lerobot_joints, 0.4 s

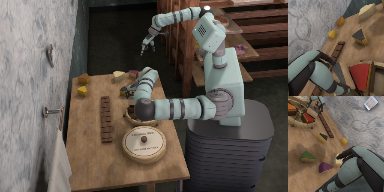R joints 64 113 -50 114 139 -57 -9, 461 -368 195, 0 0 -100, 76 65 0, 55, tips 13 -7 104, 13 85 105, 5 36 62. L joints 101 44 -78 115 85 -95 115, 497 0 120, 0 0 -100, -98 21 0, 38, tips 13 -4 105, 13 -72 105, 6 -38 53. Torso joints 175. Base. Camera 269 1187 1098, 11 -77 -62, -99 -13 -2
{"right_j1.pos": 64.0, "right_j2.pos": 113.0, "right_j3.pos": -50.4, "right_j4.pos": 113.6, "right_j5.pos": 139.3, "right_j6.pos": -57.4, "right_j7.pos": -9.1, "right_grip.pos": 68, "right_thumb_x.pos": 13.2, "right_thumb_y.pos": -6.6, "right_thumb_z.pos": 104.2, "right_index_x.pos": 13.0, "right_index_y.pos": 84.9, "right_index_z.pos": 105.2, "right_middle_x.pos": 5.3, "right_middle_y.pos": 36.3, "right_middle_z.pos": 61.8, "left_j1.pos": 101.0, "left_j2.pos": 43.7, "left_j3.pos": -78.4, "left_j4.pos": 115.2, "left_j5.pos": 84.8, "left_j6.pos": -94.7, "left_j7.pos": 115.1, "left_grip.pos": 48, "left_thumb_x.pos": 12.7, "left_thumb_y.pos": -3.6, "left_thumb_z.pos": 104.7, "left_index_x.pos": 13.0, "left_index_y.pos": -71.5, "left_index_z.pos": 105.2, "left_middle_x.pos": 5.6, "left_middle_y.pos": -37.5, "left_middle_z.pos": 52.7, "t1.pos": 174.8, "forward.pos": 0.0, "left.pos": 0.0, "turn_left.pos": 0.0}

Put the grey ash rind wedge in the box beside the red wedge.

{"right_j1.pos": 64.0, "right_j2.pos": 113.0, "right_j3.pos": -50.4, "right_j4.pos": 113.6, "right_j5.pos": 139.2, "right_j6.pos": -57.4, "right_j7.pos": -9.0, "right_grip.pos": 68, "right_thumb_x.pos": 13.4, "right_thumb_y.pos": -6.4, "right_thumb_z.pos": 104.8, "right_index_x.pos": 13.0, "right_index_y.pos": 85.0, "right_index_z.pos": 105.5, "right_middle_x.pos": 5.3, "right_middle_y.pos": 36.3, "right_middle_z.pos": 61.9, "left_j1.pos": 100.7, "left_j2.pos": 44.2, "left_j3.pos": -78.4, "left_j4.pos": 115.4, "left_j5.pos": 85.0, "left_j6.pos": -94.5, "left_j7.pos": 115.1, "left_grip.pos": 29, "left_thumb_x.pos": 13.5, "left_thumb_y.pos": -17.5, "left_thumb_z.pos": 104.5, "left_index_x.pos": 13.8, "left_index_y.pos": -59.5, "left_index_z.pos": 104.2, "left_middle_x.pos": 5.6, "left_middle_y.pos": -37.5, "left_middle_z.pos": 52.6, "t1.pos": 174.8, "forward.pos": 0.0, "left.pos": 0.1, "turn_left.pos": 0.0}
